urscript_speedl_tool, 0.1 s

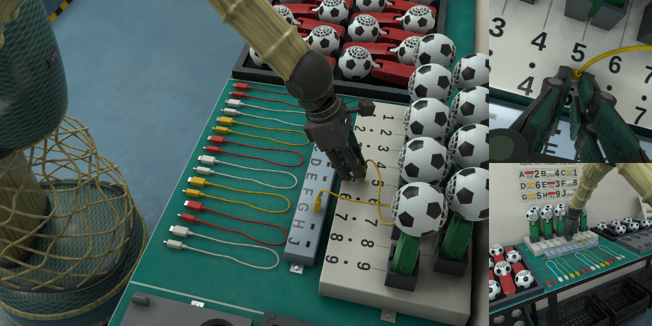R 172 812 746, 39 91 -11, -27 0 -96, 11. Camera 889, -4 73 69, 100 5 0

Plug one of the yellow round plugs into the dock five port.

speedl(in_tool([-0.003, 0.002, 0.008, 0.00, 0.00, 0.00]), a=5)
rq_move(196)
